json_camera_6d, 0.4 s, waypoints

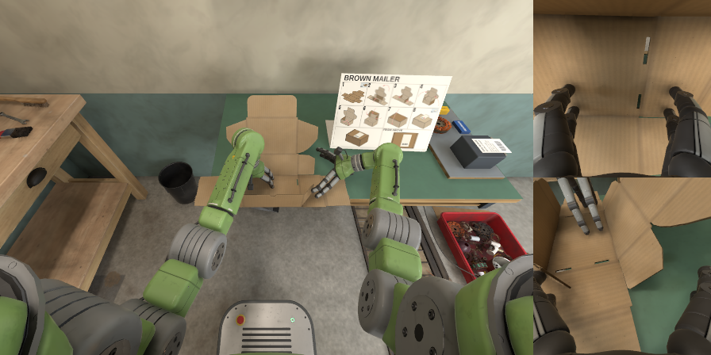R 188 -22 838, -80 18 58, 23 -79 56, 126, tips 18 -102 127, 18 102 129, -18 102 129, -18 -102 129. L -53 16 831, 0 45 89, -100 0 0, 126, tips 19 74 146, 18 -74 146, -18 -74 147, -18 74 147. Base. Head 0 54. Camera 703, 0 -58 -81
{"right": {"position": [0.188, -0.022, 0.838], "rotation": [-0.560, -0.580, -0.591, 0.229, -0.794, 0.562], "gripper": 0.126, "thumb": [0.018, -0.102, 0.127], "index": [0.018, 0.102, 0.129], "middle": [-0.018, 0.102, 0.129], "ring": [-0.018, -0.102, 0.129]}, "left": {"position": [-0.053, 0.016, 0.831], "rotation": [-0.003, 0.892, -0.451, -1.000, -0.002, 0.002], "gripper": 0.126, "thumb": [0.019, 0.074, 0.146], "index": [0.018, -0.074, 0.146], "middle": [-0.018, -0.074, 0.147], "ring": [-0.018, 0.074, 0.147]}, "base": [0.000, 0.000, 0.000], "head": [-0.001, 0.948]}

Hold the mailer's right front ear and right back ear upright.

{"right": {"position": [0.182, -0.011, 0.832], "rotation": [-0.576, -0.529, -0.623, 0.121, -0.809, 0.575], "gripper": 0.126, "thumb": [0.018, -0.100, 0.127], "index": [0.018, 0.102, 0.129], "middle": [-0.018, 0.103, 0.129], "ring": [-0.018, -0.103, 0.129]}, "left": {"position": [-0.054, 0.021, 0.834], "rotation": [-0.003, 0.892, -0.452, -1.000, -0.003, 0.001], "gripper": 0.117, "thumb": [0.018, 0.070, 0.148], "index": [0.018, -0.068, 0.148], "middle": [-0.018, -0.074, 0.147], "ring": [-0.018, 0.074, 0.147]}, "base": [0.000, 0.001, 0.000], "head": [-0.011, 0.949]}
